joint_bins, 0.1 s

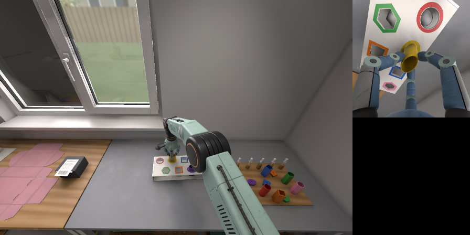R joints -23 62 53 -1 62 20, 607 261 105, -3 0 -100, 100 6 -3, 29, tips 0 -23 146, 19 10 146, -21 11 146. Torso joints 310. Base. Camera 57 213 799, 81 3 -58, 4 -100 0

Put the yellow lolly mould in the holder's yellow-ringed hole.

128 131 127 128 126 128 26 128 128 128 128 128 128 128 128 128 128 128 128 128
